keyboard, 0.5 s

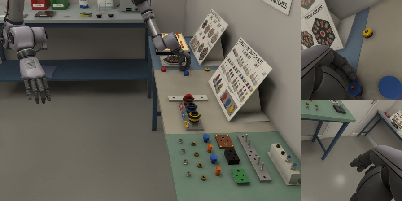R -414 567 1070, 0 100 0, 55 0 -84, 96, tips 15 -12 123, 26 105 124, 5 106 125, -16 106 122, -40 102 103. L 213 765 1784, 0 100 0, -77 0 -63, 26, tips 15 -26 124, 22 -68 125, 5 -65 125, -11 -40 66, -27 -37 59. Base. Camera 781, 1 49 87, 100 -1 0

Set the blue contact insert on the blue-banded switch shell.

L> r1 x20 thumb 0 -4 -1 index -1 2 0 middle 0 3 0
